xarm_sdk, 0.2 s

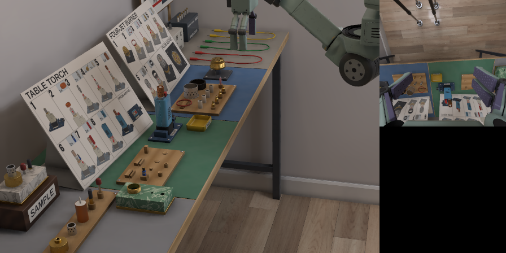R 517 249 304, 0 0 -100, 0 100 0, 120. Base. Camera 14 1856 877, 35 -82 -44, -93 -37 -6
arm.set_servo_cartesian([516.8, 249.4, 303.5, 180.0, 0.0, -180.0])
arm.set_gripper_position(849)
base.move(0.0, 0.0, 0.0)

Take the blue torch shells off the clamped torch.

arm.set_servo_cartesian([529.7, 251.3, 302.5, 180.0, 0.0, -192.5])
arm.set_gripper_position(566)
base.move(0.2, 0.0, 0.0)
